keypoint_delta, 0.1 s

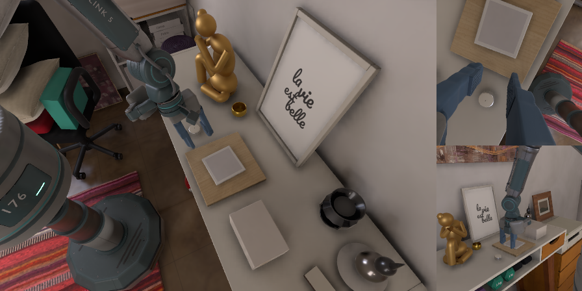R -112 545 364, 19 98 -11, -84 10 -54, 46. Camera 604, -6 84 54, 100 7 0

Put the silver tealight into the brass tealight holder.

R503500537466514502457495498
